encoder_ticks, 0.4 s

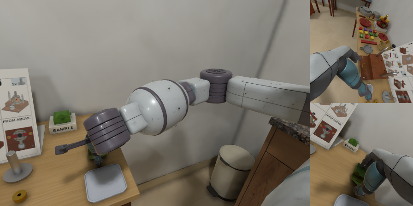R joints 120 -3 -94 101 34 -106 107, 666 280 34, 24 -4 -97, 96 -15 24, 80, tips 21 7 153, 30 108 154, 6 108 154. L joints -10 56 82 130 66 -93 112, 457 667 220, 69 -28 -67, 0 -92 39, 119, tips 21 13 152, 30 -130 154, 6 -130 154. Torso joints 274. Camera 193 370 453, 74 -50 -45, -53 -85 8
3408,2016,981,3198,2440,839,3261,80,21,7,153,30,108,154,6,108,154,1934,2690,2977,3522,2804,986,3322,119,21,13,152,30,-130,154,6,-130,154,274

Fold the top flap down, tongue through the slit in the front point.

3404,2023,1001,3188,2461,850,3243,72,21,14,153,30,103,154,6,105,154,1934,2690,2977,3522,2804,986,3323,119,21,13,152,30,-130,154,6,-130,154,274
